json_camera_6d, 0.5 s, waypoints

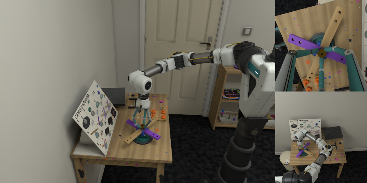R 32 209 1254, 0 87 50, -68 -36 64, 23, tips 0 -15 199, 17 8 199, -17 12 199. Base. Camera 900, 0 -87 -50
{"arm": {"position": [0.032, 0.209, 1.254], "rotation": [-0.732, 0.340, -0.591, -0.681, -0.361, 0.637], "gripper": 0.023, "thumb": [0.000, -0.015, 0.199], "index": [0.017, 0.008, 0.199], "middle": [-0.017, 0.012, 0.199]}, "base": [0.000, 0.000, 0.000]}

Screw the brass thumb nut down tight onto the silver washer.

{"arm": {"position": [0.029, 0.209, 1.255], "rotation": [-0.886, -0.223, 0.406, 0.463, -0.443, 0.768], "gripper": 0.008, "thumb": [0.000, -0.007, 0.197], "index": [0.005, 0.005, 0.196], "middle": [-0.008, 0.001, 0.196]}, "base": [0.000, 0.000, 0.000]}
